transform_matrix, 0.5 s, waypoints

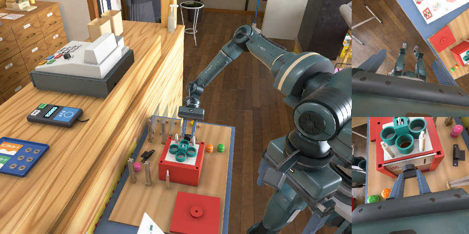R 292 -494 105, 42 55 -72, 80 -60 0, 29. L 406 94 448, 0 0 -100, 0 -100 0, 110. Base. Camera 717 275 876, -34 -72 -61, -91 42 1
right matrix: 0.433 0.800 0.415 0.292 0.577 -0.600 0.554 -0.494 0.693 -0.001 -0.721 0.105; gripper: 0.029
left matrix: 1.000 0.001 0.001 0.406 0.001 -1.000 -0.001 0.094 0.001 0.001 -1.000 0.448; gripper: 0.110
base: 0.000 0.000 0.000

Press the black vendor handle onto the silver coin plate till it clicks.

right matrix: 0.422 0.796 0.434 0.294 0.553 -0.605 0.573 -0.493 0.718 -0.002 -0.696 0.085; gripper: 0.000
left matrix: 1.000 0.002 0.001 0.406 0.002 -1.000 0.000 0.094 0.001 0.000 -1.000 0.448
